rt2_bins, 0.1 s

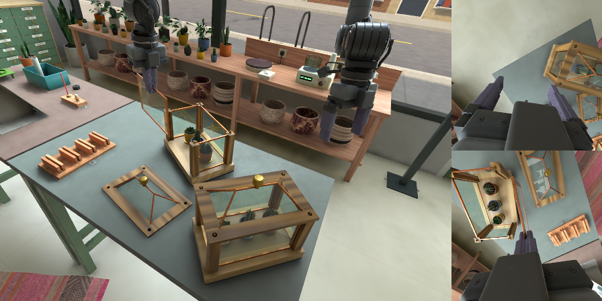R 238 -357 296, 0 0 -100, 60 -80 0, 3. L 421 159 296, 15 6 -99, 35 -94 0, 94. Base. Camera 922 -158 607, -79 5 -61, 0 100 8

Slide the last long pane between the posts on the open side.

0 127 143 130 128 129 124 255 128 128 128 128 128 128 0 128 128 128
